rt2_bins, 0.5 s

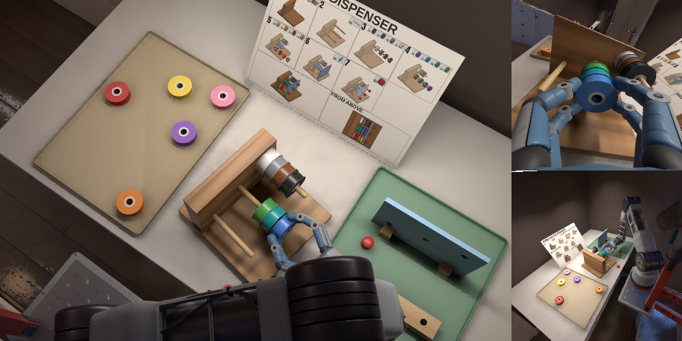R 676 -126 93, 24 96 -13, 91 -18 37, 40, tips 18 -28 146, 18 28 146, -18 28 146, -18 -28 146. Base. Camera 414 -245 1124, 30 22 -93, 57 -82 -1

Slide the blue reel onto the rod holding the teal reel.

0 131 146 128 128 128 128 204 128 128 128 128 128 128 128 128 128 128 128 128 128 128 128
